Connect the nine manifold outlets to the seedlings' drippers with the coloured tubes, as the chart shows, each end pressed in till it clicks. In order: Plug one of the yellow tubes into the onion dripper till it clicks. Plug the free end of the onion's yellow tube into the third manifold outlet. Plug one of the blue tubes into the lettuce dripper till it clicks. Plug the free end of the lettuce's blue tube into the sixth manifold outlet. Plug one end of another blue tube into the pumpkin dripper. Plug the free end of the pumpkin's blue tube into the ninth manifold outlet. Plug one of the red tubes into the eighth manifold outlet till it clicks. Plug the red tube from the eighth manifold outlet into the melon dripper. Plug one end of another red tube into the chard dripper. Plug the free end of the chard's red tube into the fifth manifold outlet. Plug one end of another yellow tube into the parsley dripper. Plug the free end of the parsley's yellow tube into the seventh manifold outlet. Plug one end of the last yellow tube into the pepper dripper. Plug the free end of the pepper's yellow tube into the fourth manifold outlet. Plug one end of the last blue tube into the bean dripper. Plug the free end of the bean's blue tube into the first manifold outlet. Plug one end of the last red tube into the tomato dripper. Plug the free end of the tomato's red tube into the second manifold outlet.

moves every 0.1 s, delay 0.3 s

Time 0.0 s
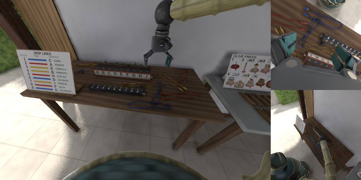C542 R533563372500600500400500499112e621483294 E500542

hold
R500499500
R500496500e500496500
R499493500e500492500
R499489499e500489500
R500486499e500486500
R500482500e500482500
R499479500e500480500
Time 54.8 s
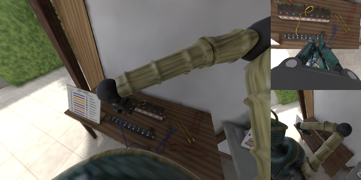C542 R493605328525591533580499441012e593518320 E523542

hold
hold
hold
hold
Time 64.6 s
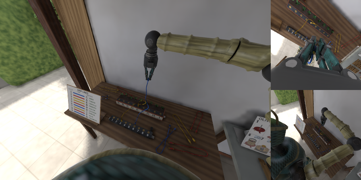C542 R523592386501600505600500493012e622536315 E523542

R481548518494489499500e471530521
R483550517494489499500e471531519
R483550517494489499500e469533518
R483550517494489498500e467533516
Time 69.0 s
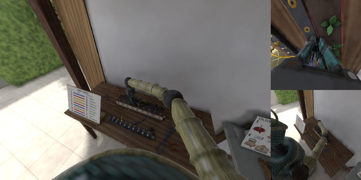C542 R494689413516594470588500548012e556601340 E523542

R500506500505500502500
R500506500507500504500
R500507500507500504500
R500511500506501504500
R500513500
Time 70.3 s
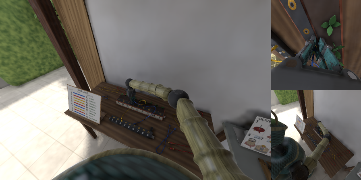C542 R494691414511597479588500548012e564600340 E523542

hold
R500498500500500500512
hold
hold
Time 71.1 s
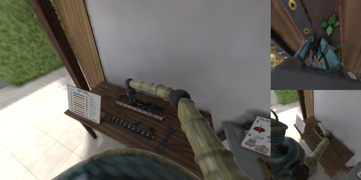C542 R494690413511598481588500548024e566600340 E523542

R497477505
R496469507e497486502
R496465508e495485503
R496463508e496481502
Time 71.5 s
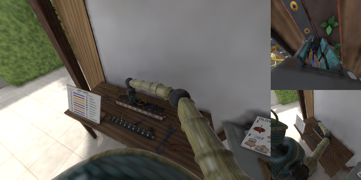C542 R493688414511598481588500548024e565598340 E523542

R495461508e495480502
R495459504503498502512e507476501
R498456498508495505500e528470499
R502455490513493508500e549471495
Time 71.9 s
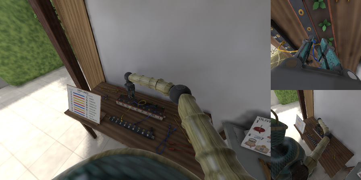C542 R492673417511598481588500547024e564590341 E523542

R506459482516490511500e563474489
R508461477519489514500e571473483
R509466469520487516500e575469476
R511472461520486518500
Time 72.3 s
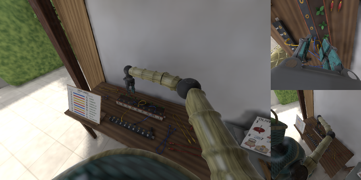C542 R491655416505600492585500553036e575579340 E523542

R514485452518485519500
R517495447516484519500e579520458
R518500447514484519500e573532455
R516503451512485518500e564536455
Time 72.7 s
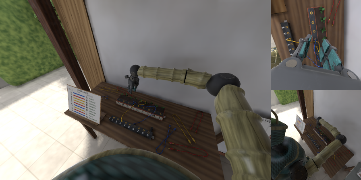C542 R494641404482596521573499568036e607567331 E523542

R513511460509486516500e548538460
R509519471506487512500e533535469
R505517486503491507500e518511483
R501513495501495504500e506490497
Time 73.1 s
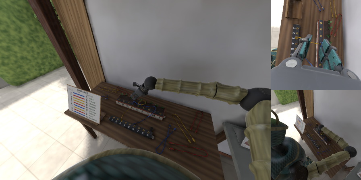C542 R501638382451581534556499583036e637577312 E523542

R498508498500497502500
R497508497500497502500
R501508497e486433510
R499508497500497501500e474414515
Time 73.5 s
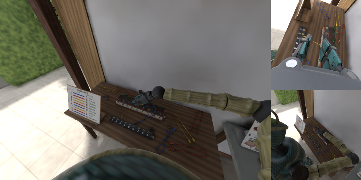C542 R503645374438572531544500590036e646582304 E523542

R496508496500496501500e462414516
R500508498501498501500e455420514
R504507501502499501500e454431511
R503507500501498501500e452446511
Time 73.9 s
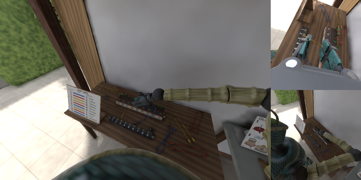C542 R503649372434570529541501591036e640561308 E523542

R502511496500496501500e452457511
R502525494500492502500e457479516
R502542492501488504500e466507522
R504552491501485505500e471525526
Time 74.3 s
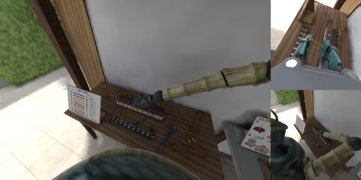C542 R504652373432567528538499592036e621532313 E523542

R505555491501483504500e472532526
R503555490500483501500
R500553490500484499500
R500548491500486498500
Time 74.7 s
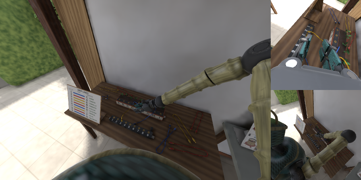C542 R506667369424563517522500597036e606532322 E523542

R501543493500488497500
R502530495500491498500
R501518497500495498500
R500508498501498499500
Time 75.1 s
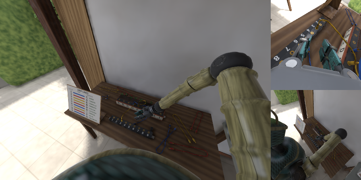C542 R507690365422562498498500600036e592546332 E523542

hold
hold
hold
R499505499500502499490
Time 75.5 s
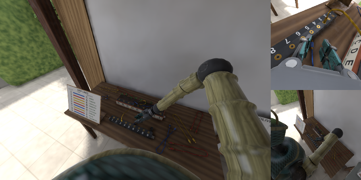C542 R507699364424564491489500599036e586552335 E523542

R499510498500504499500
R499514498500504500500
R500516499500503501500
R500515500500502500500
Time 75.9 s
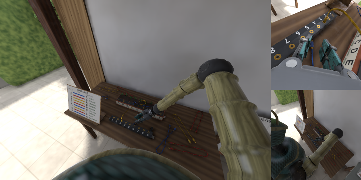C542 R507700364424564492490500599030e587553335 E523542

R499513500
R499509499
R500506499
hold
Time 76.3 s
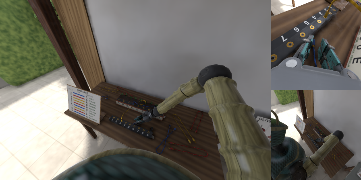C542 R507707363423564496494500600026e589559336 E523542

hold
R500502500
R500501500500500500490
R500501500500500500490
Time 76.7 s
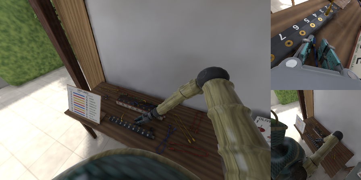C542 R507709363423564496494500600026e590562336 E523542

R500501500500500500490
R500501500500500500484
hold
hold
hold
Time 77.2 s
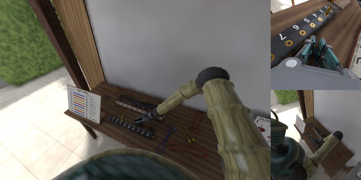C542 R507709363423564496495500600015e590562336 E523542

hold
hold
R499496501
R499492502500501499500
R499490506500505499500
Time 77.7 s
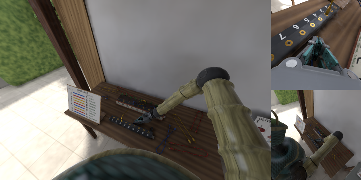C542 R507709363423564496495500600004e590562336 E523542

R499491512500508500500
R499496517500511501500
R499501520501513501500
R499502515501510500500
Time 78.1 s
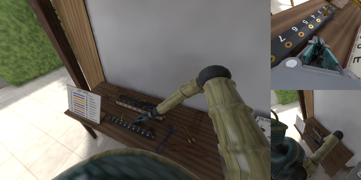C542 R507706364424565498498500600004e591559335 E523542

R500502509500507500500
R499504504
R499507501
R500506500
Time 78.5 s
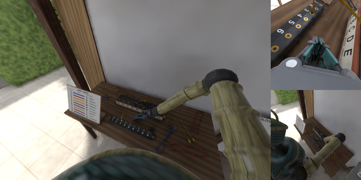C542 R506706371424564510513500599004e598563333 E523542

R500504500
hold
hold
hold
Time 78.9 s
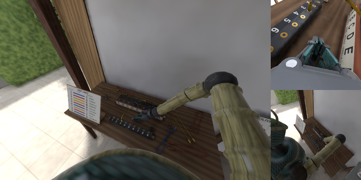C542 R506708372424564512516500599004e600567333 E523542

hold
R500500500500500500517
hold
hold
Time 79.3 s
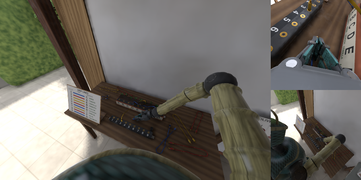C542 R506709373424564512516500599004e600567333 E523542

hold
R500500500500500502500
R501500500501500505500e513512496
R502500500502500509500
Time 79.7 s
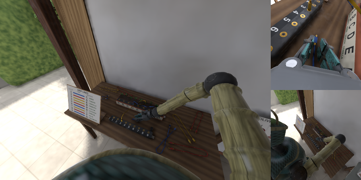C542 R506709373424564512516500599021e600567333 E523542

R504500499502500512500
R504500499502500513500
R502500500502500511500
R501500500502500508500
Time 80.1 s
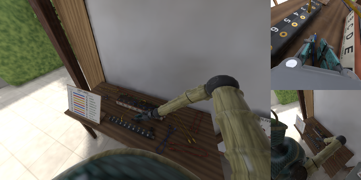C542 R506709373420558513516500599021e604572332 E523542

hold
hold
hold
hold
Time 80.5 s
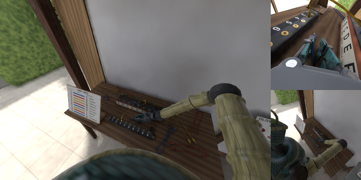C542 R507709372412545515516500599021e611581329 E523542

hold
hold
hold
hold
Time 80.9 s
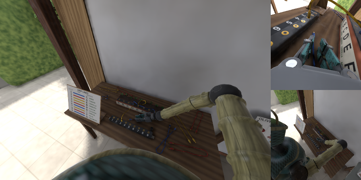C542 R508709372411544515516500599021e612581329 E523542

hold
hold
hold
hold
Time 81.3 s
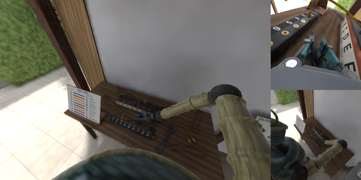C542 R507709372411544515516500599021e611581329 E523542

hold
hold
hold
hold
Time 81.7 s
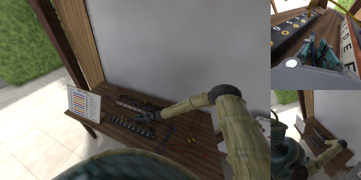C542 R507709372411544515516500599021e611581329 E523542

hold
hold
R495499500500499500507
R491499499
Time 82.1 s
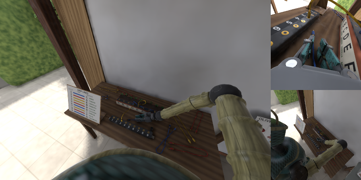C542 R507709372411544515516500599021e611581329 E523542

R487499499500498500500
R485500499500498500500
R485499499500497500500
R485499499500497500500
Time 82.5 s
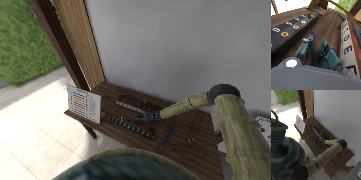C542 R505709372411544514515500599028e610581329 E523542

R484499499500497500500
R484500499
R484500499500498500500
R486501499500497500500
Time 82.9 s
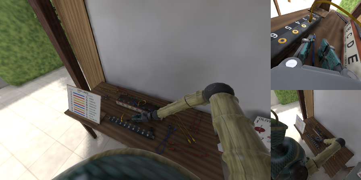C542 R499708372411544510511500599028e605581332 E523542

R490502499
R495503500
R499503500
hold
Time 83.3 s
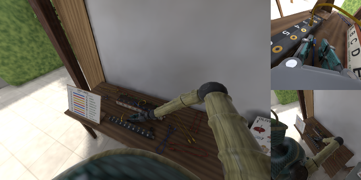C542 R492709371410543507507500600028e598581334 E523542

hold
R500502500500500499510
hold
hold
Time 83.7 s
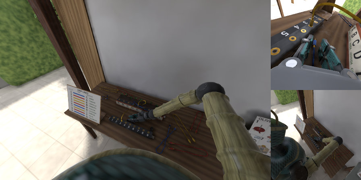C542 R491709372410543506507500600028e597582335 E523542

hold
hold
hold
R498500498
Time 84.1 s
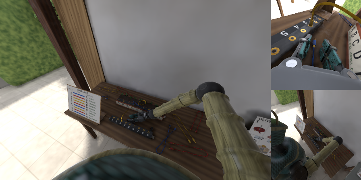C542 R491709372410544506507500600037e597582335 E523542

R496499498500499500500
R492498499500498500500e496500503
R490499500500497500500
R489500499500497500500
R489500499500498500500
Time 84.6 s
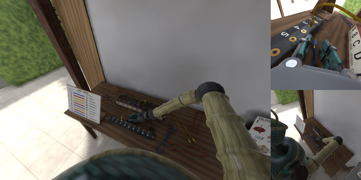C542 R490709371410544506506500600038e597582335 E523542

R493501500500499500500
R496503499
hold
hold
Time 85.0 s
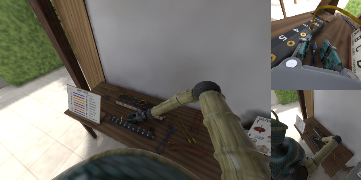C542 R486708371410544502503500600037e593581336 E523542

hold
R499501499
R498500500500500499490
R498500500500500499490
R499500499500500500463
hold
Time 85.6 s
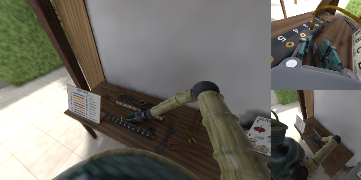C542 R486709371410543502502500600037e592582336 E523542

hold
hold
hold
R500497500
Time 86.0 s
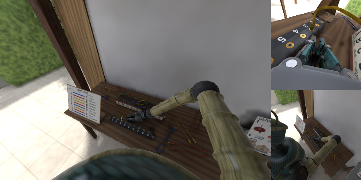C542 R485709371410544502502500600012e592581337 E523542

R500492500
R500482500
R500473499
R500463498
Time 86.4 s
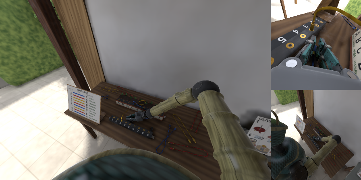C542 R485708371410544502502500600012e592581336 E523542

R500454497
R501447497
R502444496500500499500e511450489
R500443496500504496500e511448486
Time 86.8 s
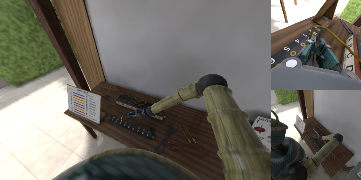C542 R485695370410544502502500600012e594571336 E523542

R499445496499508493500e511448483
R498451497498512490500e516455480
R498459498498514488500e527471479
R499471498498512490500e531495484
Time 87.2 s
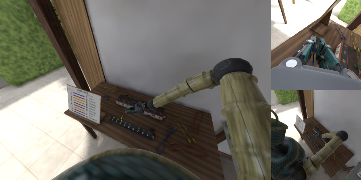C542 R486671369412548507507500600012e598550331 E523542

R498482497498509493500
R499486499498507495500e550552488
R501486500498508495500e540546489
R501480500497511492500e520522493
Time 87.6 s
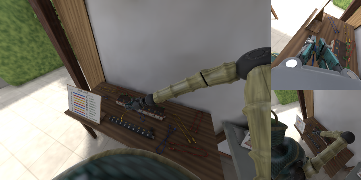C542 R485655368424561520525500597012e609538323 E523542

R497472500496515488500e503500498
R498468498493518486500e488475501
R501469495491520486500e478458502
R507473490490521486500e473450500
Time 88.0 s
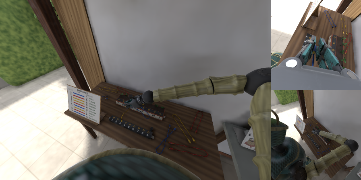C542 R485648368434570528539501592012e624554318 E523542

R511477485489520486500e472453498
R513487483488520486500e474462499
R513497483486520487500e473472502
R511512487485521489500e473485507
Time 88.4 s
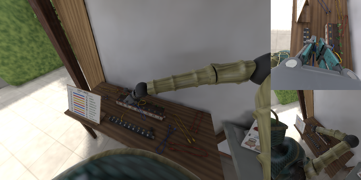C542 R487635365459585533565501576012e618539318 E523542

R508525491484521490500e469500514
R506534493484521491500e471509517
R505538494484521492500e474519519
R506540494483520494500e481526518
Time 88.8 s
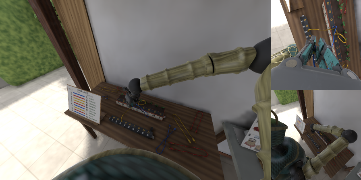C542 R493636359484596523585501553012e608527319 E523542

R507540494483520495500e486532517
R507540494483520497500e492537515
R507540493483520498500e498539512
R507538495483520500500e503541509
